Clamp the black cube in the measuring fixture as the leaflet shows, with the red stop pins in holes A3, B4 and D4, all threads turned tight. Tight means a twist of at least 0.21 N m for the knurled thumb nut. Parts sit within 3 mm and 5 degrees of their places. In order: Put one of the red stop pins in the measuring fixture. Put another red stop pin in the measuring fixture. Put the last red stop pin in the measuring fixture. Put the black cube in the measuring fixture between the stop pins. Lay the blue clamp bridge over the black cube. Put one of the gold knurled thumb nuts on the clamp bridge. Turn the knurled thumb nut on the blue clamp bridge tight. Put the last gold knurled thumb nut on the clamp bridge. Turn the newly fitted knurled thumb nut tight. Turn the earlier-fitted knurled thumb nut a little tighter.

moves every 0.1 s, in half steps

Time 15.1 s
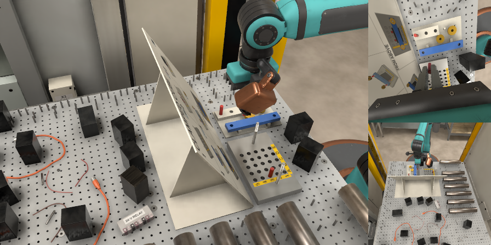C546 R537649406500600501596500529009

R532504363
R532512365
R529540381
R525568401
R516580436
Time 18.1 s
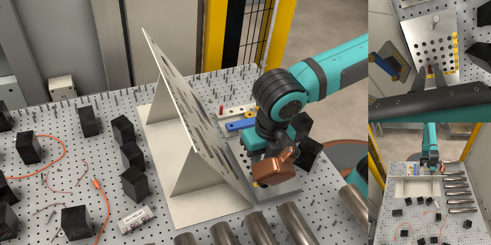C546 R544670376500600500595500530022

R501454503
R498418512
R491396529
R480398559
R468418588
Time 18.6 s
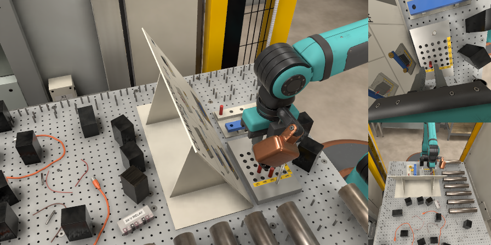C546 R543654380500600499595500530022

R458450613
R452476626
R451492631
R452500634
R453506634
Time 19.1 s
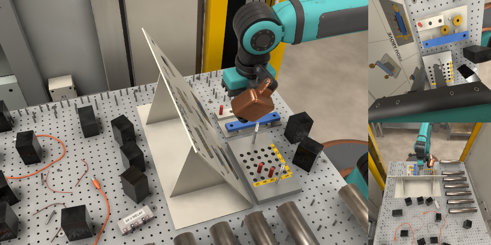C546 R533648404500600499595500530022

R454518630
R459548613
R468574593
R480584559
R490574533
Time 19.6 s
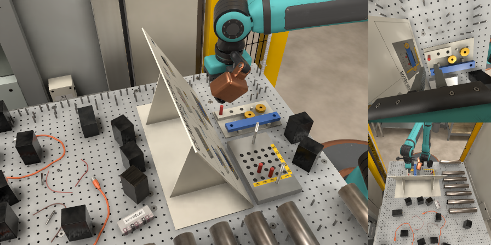C546 R525658426501600499595500530022

R498546512
hold
hold
R503500499
hold
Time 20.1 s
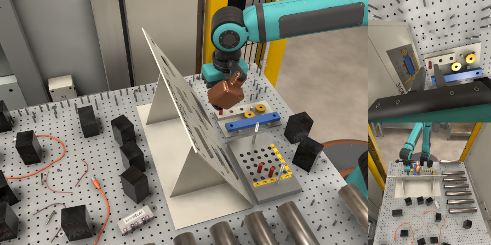C546 R524665428500600500595500530022

hold
hold
R504508499500502500500
R504520499
R504528499
R504528499
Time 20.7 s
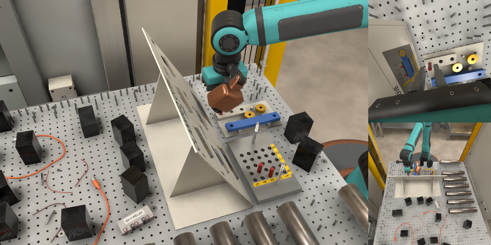C546 R524668428500600500596500529022

R502518499
hold
hold
hold
R504496499500500500478
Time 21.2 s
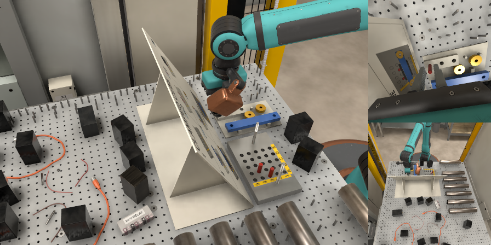C546 R524670428500600500596500529022

hold
hold
R502498501
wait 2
R502476499
R503454497500504500500
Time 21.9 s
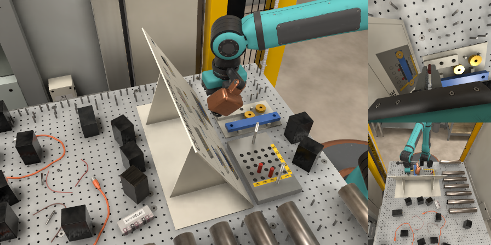C546 R524670428501600500596500529009

R508416486501512502500
R514394469500524500500
R526398439500530500500
R537420410500534500500
R546452387500532500500
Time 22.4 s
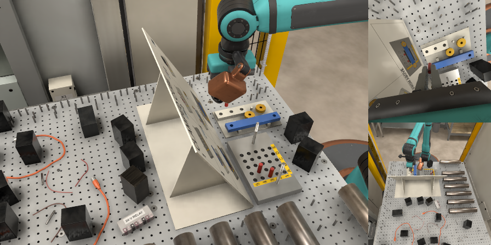C546 R527652420500600500599500514009

R553476372500530500500
R553496369498530500500
R554510369498530500500
R548538383498532500500
R541566403498532500500
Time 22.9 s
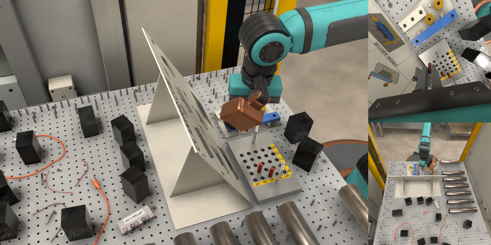C546 R538651393500600501600500492009

R527578436498528500500
R516572466498522500500
R508546488
R504522497
hold
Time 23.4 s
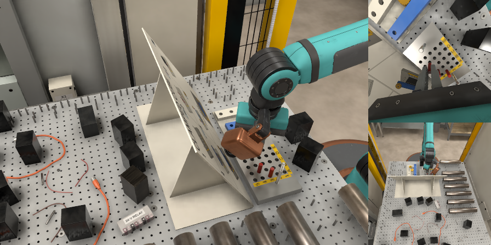C546 R541664385500600500597500478009

hold
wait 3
R502502502
R503508503
R503514503
R502518502
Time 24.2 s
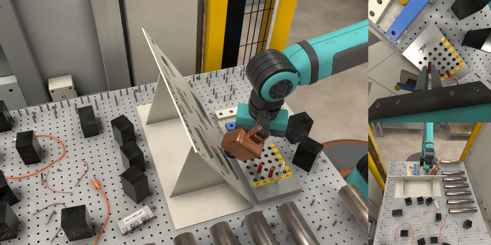C546 R541665385500600500597500478009

R502522502
R504524499
R502518502
R502508500
hold
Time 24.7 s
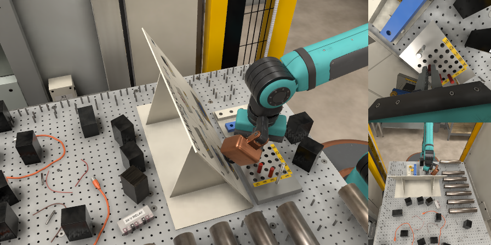C546 R541670385500600500597500478009

hold
R502498502500500500513
hold
hold
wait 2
R502498500
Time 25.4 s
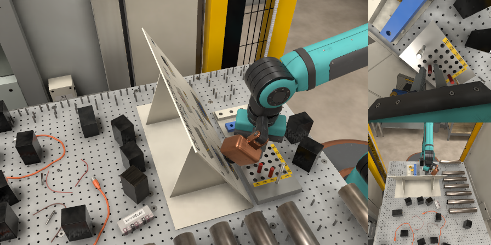C546 R541670385500600500597500478022

hold
hold
R502476500
R502450500
R498412498
R491384498500498500500
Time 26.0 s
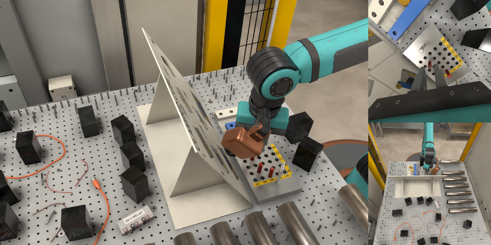C546 R541661385500600500597500478022

R476366493
R463362490500498500538
R448366485500498500500
R436372481
R428376479500498500500
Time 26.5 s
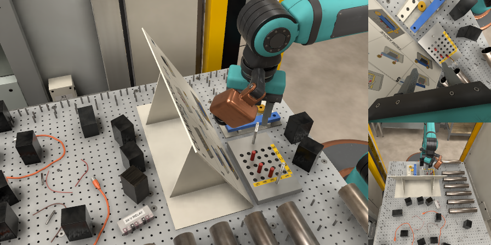C546 R531634383500600500598500479060

R424378478500498500500
R424378477500496500500
R426382479
R437400482
R453424487
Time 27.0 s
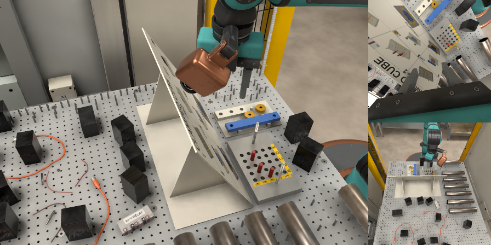C546 R516610378500600500598500481060

R472454491
hold
hold
R502498500
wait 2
B502497500
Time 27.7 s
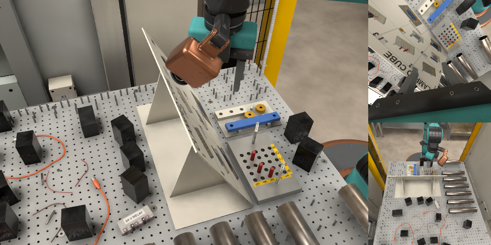C546 R514606378500600500598500481060

B507490499
B515478497
B523466496
B530456495
B534450494
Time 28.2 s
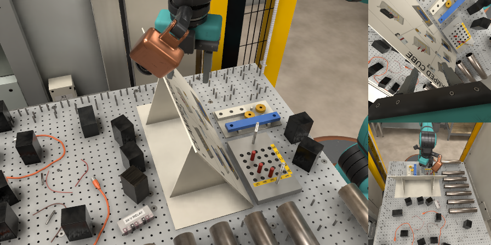C546 R499606384500600500598500480060

B537446493
B537445493
B536447493
B532452494
B527460495
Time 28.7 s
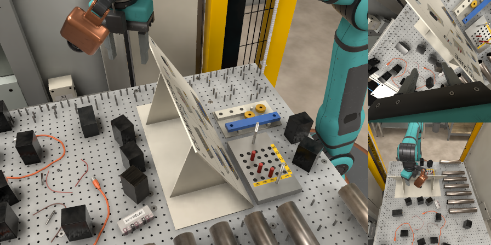C546 R466606401500600500597500478060

B521470496
B513482497
hold
hold
hold
